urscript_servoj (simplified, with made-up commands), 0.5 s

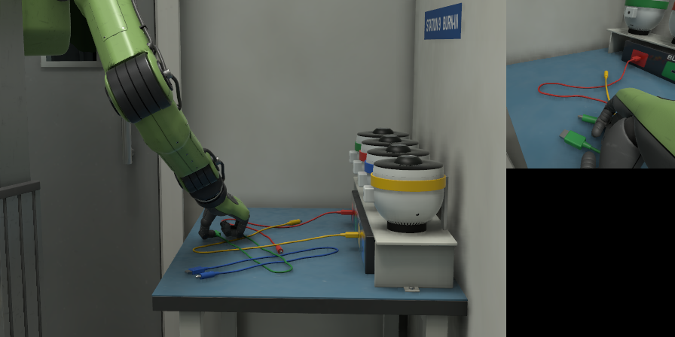R joints -44 37 106 -17 79, 274 -314 1, 25 39 -89, 85 -53 0, 12, tips 17 28 107, 17 66 108, 6 43 74, -10 40 66. Torso joints 806. Base. Camera -1163 -1099 406, 89 44 -16, 44 -90 -1
servoj([-0.7761, 0.6524, 1.8497, -0.2908, 1.3752])
rq_move(223)
set_thumb([0.017, 0.028, 0.107])
set_index([0.017, 0.066, 0.108])
set_middle([0.006, 0.043, 0.074])
set_ring([-0.010, 0.040, 0.066])
set_torso([0.806])
set_base([0.000, 0.000, 0.0000])

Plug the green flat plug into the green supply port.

servoj([-0.7409, 0.5960, 1.8535, -0.3365, 1.3431])
set_thumb([0.017, 0.028, 0.106])
set_index([0.017, 0.066, 0.107])
set_base([0.000, 0.000, 0.0003])
